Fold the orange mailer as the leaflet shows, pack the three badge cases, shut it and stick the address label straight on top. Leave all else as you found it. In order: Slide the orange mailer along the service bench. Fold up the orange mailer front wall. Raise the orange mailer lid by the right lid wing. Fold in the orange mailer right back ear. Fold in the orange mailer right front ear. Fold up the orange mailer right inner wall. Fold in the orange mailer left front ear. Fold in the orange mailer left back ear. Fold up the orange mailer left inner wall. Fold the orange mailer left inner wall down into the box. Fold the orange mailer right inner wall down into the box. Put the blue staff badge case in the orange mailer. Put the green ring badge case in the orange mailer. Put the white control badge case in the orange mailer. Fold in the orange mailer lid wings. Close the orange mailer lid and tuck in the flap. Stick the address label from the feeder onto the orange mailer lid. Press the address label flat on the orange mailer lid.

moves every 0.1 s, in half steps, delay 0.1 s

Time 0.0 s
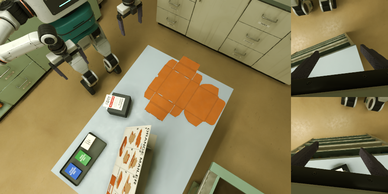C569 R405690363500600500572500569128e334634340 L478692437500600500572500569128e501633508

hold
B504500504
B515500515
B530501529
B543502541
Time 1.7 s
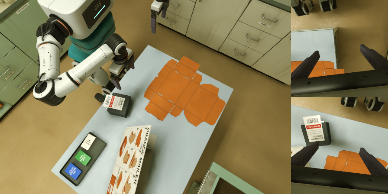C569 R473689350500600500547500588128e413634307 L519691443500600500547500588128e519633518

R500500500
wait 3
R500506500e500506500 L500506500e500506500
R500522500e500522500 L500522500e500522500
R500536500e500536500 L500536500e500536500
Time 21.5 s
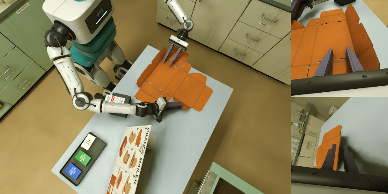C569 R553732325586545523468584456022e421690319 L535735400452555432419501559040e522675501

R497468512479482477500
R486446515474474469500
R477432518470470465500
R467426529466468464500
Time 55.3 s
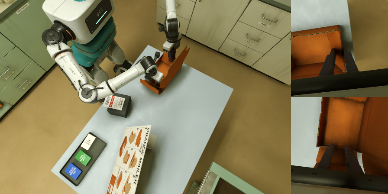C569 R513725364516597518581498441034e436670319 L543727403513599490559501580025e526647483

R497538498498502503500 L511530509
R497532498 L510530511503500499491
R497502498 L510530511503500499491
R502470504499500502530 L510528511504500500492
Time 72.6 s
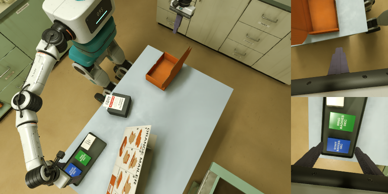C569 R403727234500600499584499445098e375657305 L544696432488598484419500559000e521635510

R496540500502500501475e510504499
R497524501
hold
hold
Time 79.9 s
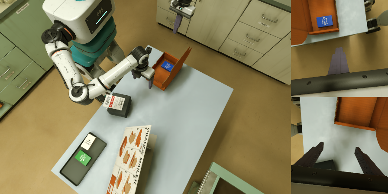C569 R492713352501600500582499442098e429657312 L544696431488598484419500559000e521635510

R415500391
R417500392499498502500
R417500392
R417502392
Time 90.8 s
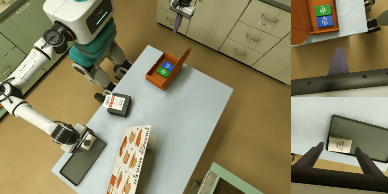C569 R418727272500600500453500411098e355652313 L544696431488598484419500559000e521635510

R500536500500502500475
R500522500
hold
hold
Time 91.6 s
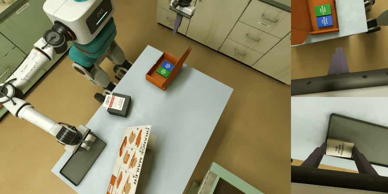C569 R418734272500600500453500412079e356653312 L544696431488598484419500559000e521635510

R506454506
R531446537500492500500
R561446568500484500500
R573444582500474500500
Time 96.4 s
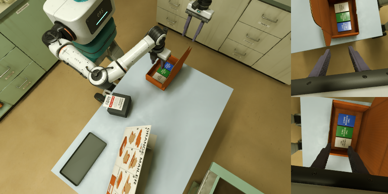C569 R517700378508599510581499441050e452653331 L563687412483596477419500559056e524635485

R509402494520500487460 L525492468
R522390483522500483466 L508496491
R540396471525500483500
R560416455524500485500
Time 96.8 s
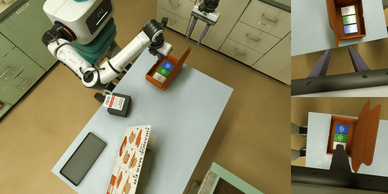C569 R520678375519595525581500441000e448647327 L567685406483595475419501559056e523635471

R577452438520500487500
R580480437514500490500
R552496460507500493500
hold
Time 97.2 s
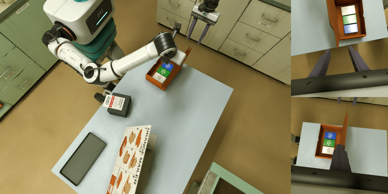C569 R535668363526589538581501441000e450643330 L567685406483595475419501559056e523635471

R501504498
hold
hold
L499506497
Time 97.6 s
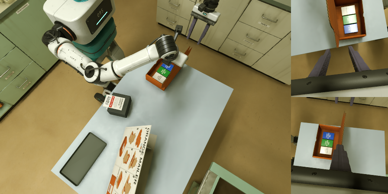C569 R536669362528588538581500441000e450642331 L567685406483595475419501559056e523635471

L495526492
L492550486500502500500
L492560483501504503500
L492556483501502503460
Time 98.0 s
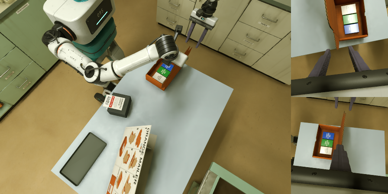C569 R536669362528588538581500441000e450643331 L566692404483595475420501560056e523638472

L496534488500500500460
L499512497500500500460
hold
L500500500500500500460
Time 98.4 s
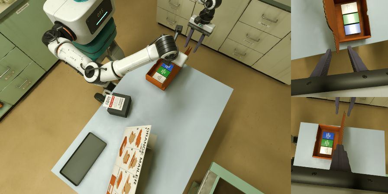C569 R536669362528588538581500441000e450643331 L565699402481595475420500560040e524642471

L500500500500500500471
hold
hold
hold
R503508499
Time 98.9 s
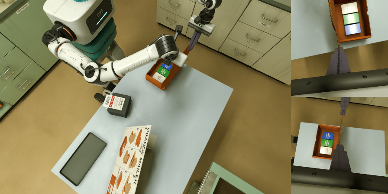C569 R536669362528588538581500441000e450643331 L565699402481595475420500560002e524642471

R504516498
R501522498
R498520499500502500500
R493512503
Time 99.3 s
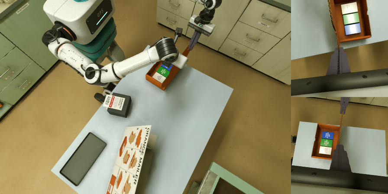C569 R537672362528588538581500441000e450644330 L565699402481595475420500560002e524642471

R488510507
R484512511
R480514513
R478518517
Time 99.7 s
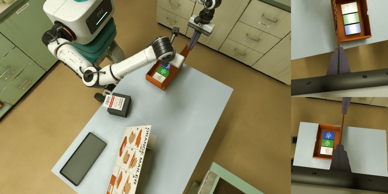C569 R534672364529588538580499441000e448646328 L565699402482595475420500560002e524642471

R477522518
R474532519 L500500500502500501500
R475540517
R481548514
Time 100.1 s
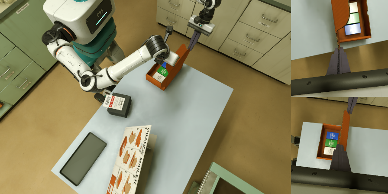C569 R529675368529588538581499441000e445649324 L565699402482595475420501560002e524642471

R487554509
R490554508
R491552506
R497550501
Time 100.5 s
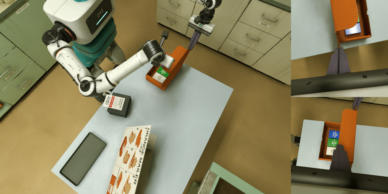C569 R526685370528588538580500441000e442655321 L566699402482595475420500560002e524642471

R506548494
R515544488
R511534483498500503540
R472502477494506506500
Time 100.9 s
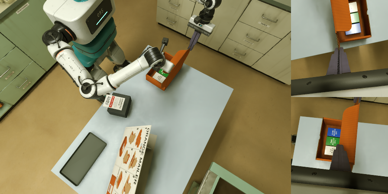C569 R527693369528588538581500441000e441659321 L566699402482595475420501560002e524642471

R431474468489512510500
R430458439487514509500
R454462412488514511500
R496478395488514511500
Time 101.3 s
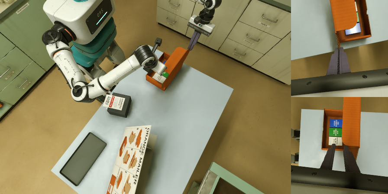C569 R516688359526592529576499435036e435656316 L565699402482595475420500560002e524642471

R526498400488514511500 L500500500
R528526444
R521548490
R515560510
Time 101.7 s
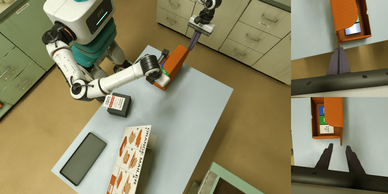C569 R519689343522595522571500429040e435652316 L565699402482595475420500560002e524642471

R515554514498500499460
R508534510
R502512504
hold
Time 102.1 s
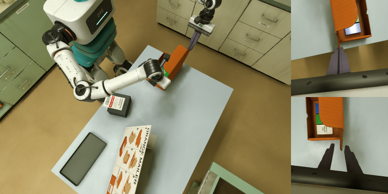C569 R522699345522595522570500429021e436657317 L565699402482595475420500560002e524642471

hold
hold
R499498502500504500500 L499500502500496500500
R495498508500526500500 L491500506500472500500e506482546
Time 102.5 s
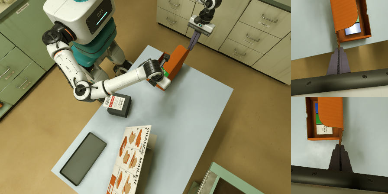C569 R522699345522595522570500429002e436657317 L565699402482595475420500560002e524642471

R489500517500550500500 L482498510500446500500e507476583
R487498525500566500500 L469500511500426500500
R486500529500576500500 L464500508500412500500
R491500532502582501500 L461500501502408501500e486456555
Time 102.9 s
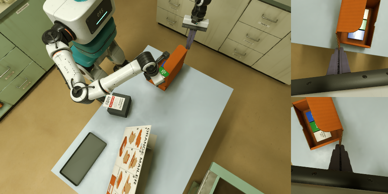C569 R520699349529595511537499407002e433657315 L561699404495595469402501520002e525638486

R495500535502584501500 L460500496501408503500e484450525
R502500534501584503500 L460500489501406503500
R506500535502582501500 L463500484501406503500
R510500533499580497500 L468502480498412499500
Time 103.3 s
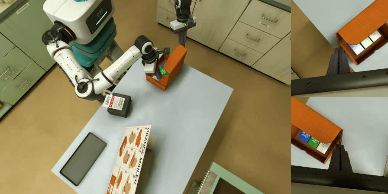C569 R519699356530595492475500403002e439655318 L553699403516595473413501451002e522628494

R511504531497574493500 L471504479493418496500
R504510527492556483500e529488528 L474510488485438486500
R493518519483526470500e504490505 L478518500478470474500e492480495
R484524514475504465500 L481524511474494467500e490486531
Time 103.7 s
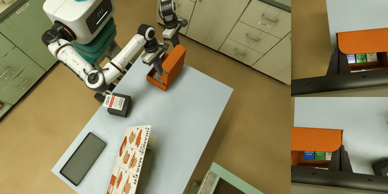C569 R520700362531591473433501426002e448653327 L547700400536591478449500414002e519619486

R484528511473498464500 L483530515475502465500e497506534
R485530509472498466500 L487530513477504466500e513534527
R487530506473496468500e510500511 L489532510478504467500e525558516
R490524505478498474500e511486512 L491524506483504475500e522556510
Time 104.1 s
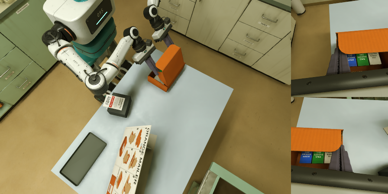C569 R517706365554572457435504424002e447656326 L544706403558571461447497415002e519621493

L496512502492502490500e510528506
R500502500498500499500 Le501504503
L501500498
hold
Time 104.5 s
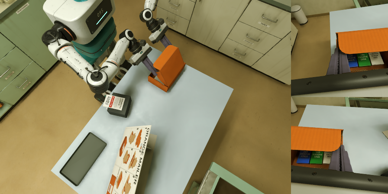C569 R516709365560565453436504423002e448654327 L543708403563564456445497416002e522628495

hold
R503500499498500499514
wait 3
R500500500
hold
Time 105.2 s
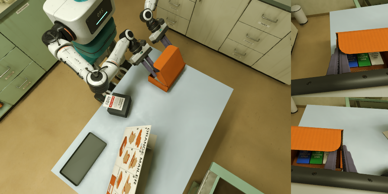C569 R516709365560564453436504423016e448654327 L543708403563564457446497416002e522628494

R489488510e504480505
R471468524e510450514
R458456511508498505484e485440490
R456456477522494514500e432454440
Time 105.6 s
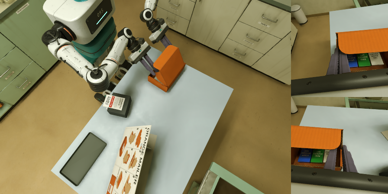C569 R513705367561564453436504423016e450650328 L543708403563564456445497416002e522628495

R471450456535490523500
R500436462543488525500
R533434490547486527500
R555450521549486527500
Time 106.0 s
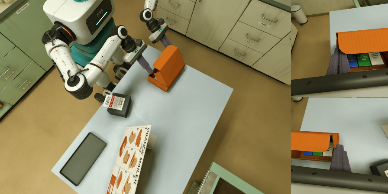C569 R507694361553581474440513421000e432642315 L543708403563564456445497416002e522628495

R565474544549486527500
R566496556547486527500
R565508558536490521500
R564512560518494509500
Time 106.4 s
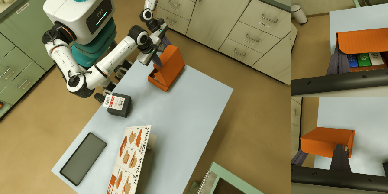C569 R520687369535593511444530423000e438643319 L543708403563564456445497416002e522628495

R549516546
R524524522
R506524502 L501502498500498500514
hold
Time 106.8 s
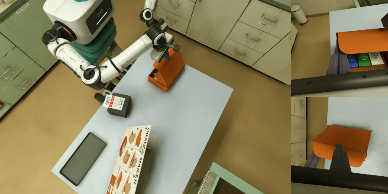C569 R530691379530593520445534424000e448646327 L543708403563564456445497416002e522628495

hold
hold
R499506497 L488488507
L468468520
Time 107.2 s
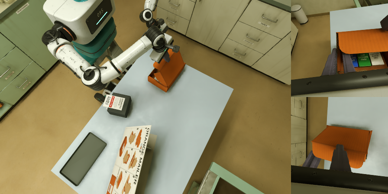C569 R530692379531593520445534424000e447646327 L543709403563564457446497416016e522628494

L482466536501504510484e485490564
L525484549506508528500e478510609
R493512503 L561502534509510541500e482526591
R480522513 L570508490511512550500e504532524
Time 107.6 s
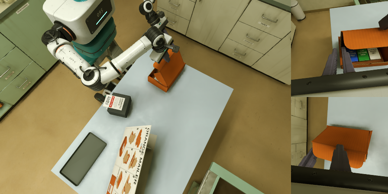C569 R530692379531593520445535424000e447646326 L544704412553574457444492418000e518629512

R470530521 L559510452510512551500e526540460
R468536520 L528516430509514553500e533536419
R468542520 L502520423510514551500e530532393
R471546519 L476518418509514549500
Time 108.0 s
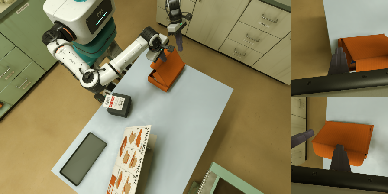C569 R524698383531593519445534424000e445649324 L553706401516590460442476422000e524636496

R476544515 L459520419507512540500
R487530509 L452520422503506521500
R496512502 L454520430501500506500
L470520462
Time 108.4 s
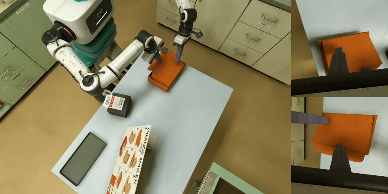C569 R520704386531593519445534424000e444652323 L545710386491593465444466425000e525641480

R493504503 L485520493
R476510515
R457516530
R451530535
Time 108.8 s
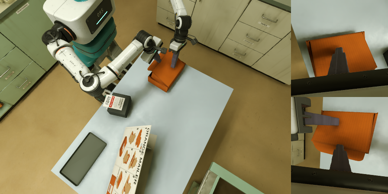C569 R518705387531593519445534424000e443652322 L541713381492593465444466424000e525642476

R459540531
R484542511
R510536492
R527532479 L500502500
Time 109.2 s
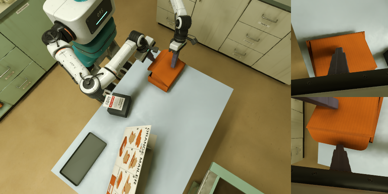C569 R511714393531593519445534424000e442657321 L541714381492593465444466424000e525642476

R534526477 L499504502
R522522483 L495512504
R509514494 L491520506
R496506502 L490526508
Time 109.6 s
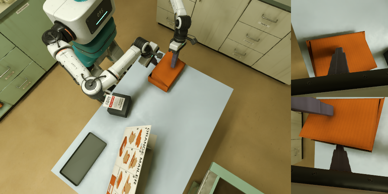C569 R516719389531593519445534424000e443659322 L541714381492593464444466424000e525642477

R487496509 L490526508
R470484521e498484496 L491528506
R459476516497498498526 L494526506
R459478460487490494500 L495524504
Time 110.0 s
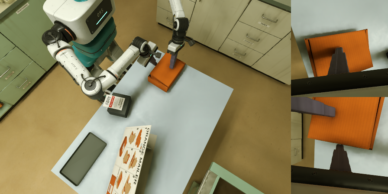C569 R513718391531593519445534424000e442658321 L539719382492593464444466424000e526644478

R468486397478480490500 L496522502
R472490369464468486500 L499522502
R473490367452458482500 L499512502
R474488370447454478500e410476459 L499480502
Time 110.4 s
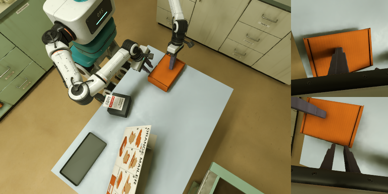C569 R504714371538592506463520409026e425653310 L539722383492593464444466424000e526646478

R472490369447456478500 L500454504498508499527
R470488369447456478500 L509448513490536489500
R464488370447454478500 L514462526486564481500
R456488375447454478500 L520474532483576478500e504510535
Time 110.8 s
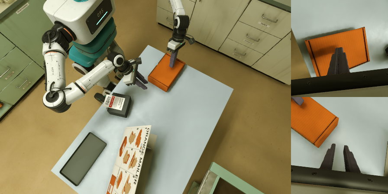C569 R497712342554583486497485401026e398653303 L540714385490592462430467437021e526644483

R445488382447456478500 L521474530482578477500
R428488390447456478500 L518472531482578477500
R412490404447454478500 L517474532481578478500
R396490429447456478500 L518476531482576479500
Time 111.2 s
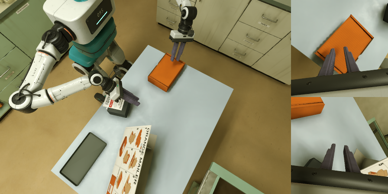C569 R486709320571567479521452415026e369655306 L544708391483589458405475484027e526646488

R383492456449456479500e334482615 L518476531483576478500
R375494491449456479500 L519474529482576477500
R375492518448456477500 L518476528483572478500
R378500543448454477500e443420594 L510486518490546486500
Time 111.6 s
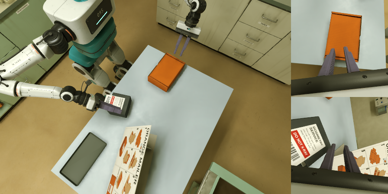C569 R462708310587547483534420450026e333650330 L548703397474587458409492541027e526649490

R384514559452456479500e482426555
R409540572465468485500e503454514
R438560575482482491500e514488483
R470544547e511502479
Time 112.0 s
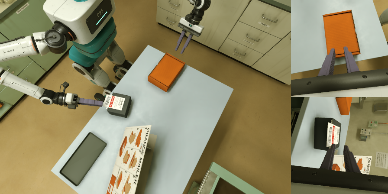C569 R437712323595530497530405490026e326636344 L549701400470587460419500559027e527649488

R492518516498498499500e506502487
R502504504
hold
R504502500
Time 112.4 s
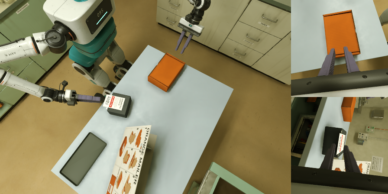C569 R433717329596528499528404494026e327636342 L549701400470587460419500559027e527649488

R519502500e508504484
R534504498e512512474
R542506498e512522474
R540506500502500501474
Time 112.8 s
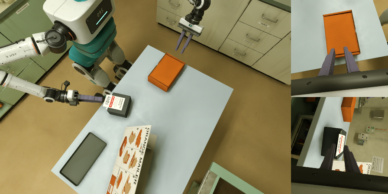C569 R437718329596528499528404494026e329638338 L549701400470587460419500559027e527649488

R523502501
R507500500
hold
hold
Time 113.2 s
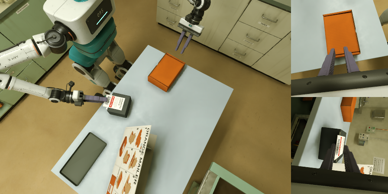C569 R443718329596529500529404493016e330641336 L549701400470587460419500559027e527649488

hold
R500498500
R496488500
R492472502
